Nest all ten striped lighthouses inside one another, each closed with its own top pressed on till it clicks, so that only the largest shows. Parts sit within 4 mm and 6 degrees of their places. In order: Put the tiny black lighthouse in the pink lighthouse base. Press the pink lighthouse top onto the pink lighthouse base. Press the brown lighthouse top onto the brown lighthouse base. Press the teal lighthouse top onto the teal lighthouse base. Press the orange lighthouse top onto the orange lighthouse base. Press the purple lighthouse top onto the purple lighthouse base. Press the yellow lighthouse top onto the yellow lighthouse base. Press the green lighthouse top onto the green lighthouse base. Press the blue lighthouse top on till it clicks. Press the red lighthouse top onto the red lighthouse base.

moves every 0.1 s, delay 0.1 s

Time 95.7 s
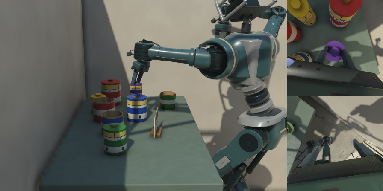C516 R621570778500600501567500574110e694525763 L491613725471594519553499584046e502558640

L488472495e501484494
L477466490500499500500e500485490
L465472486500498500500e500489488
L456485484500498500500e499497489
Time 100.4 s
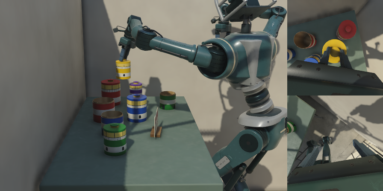C516 R621570778500600501567500574110e694525763 L479580722469594517546499589030e505544640

L533512510
L519514505
L508511502
L502506500
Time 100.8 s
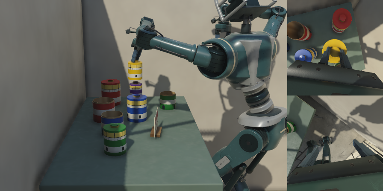C516 R621570778500600501567500574110e694525763 L491585725469594517546499589030e505545642

hold
hold
hold
L499506500
L499512500
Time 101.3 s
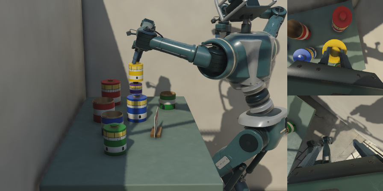C516 R621570778500600501567500574110e694525763 L491586725470594517546499589030e505546642

L500514500
L500512500
L500511500
L500510500
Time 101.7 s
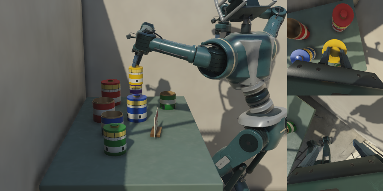C516 R621570778500600501567500574110e694525763 L491591725470594517546499589030e504548642

L500506500
hold
hold
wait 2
L500510500
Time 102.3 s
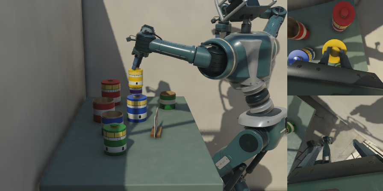C516 R621570778500600501567500574110e694525763 L491594725470594517546499589030e504549641

L500521500
L500527500
L500525500
L500520500
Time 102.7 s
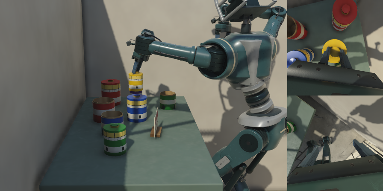C516 R621570778500600501567500574110e694525763 L491602725470594517546499589030e503553641

L500516500
L501515500
L501517500
L500517499
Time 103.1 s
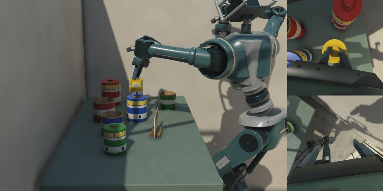C516 R621570778500600501567500574110e694525763 L491608725469594517546499589030e503556641

L500524499e499507499
L500524499e499507500
L500522499e500506501
L500513499
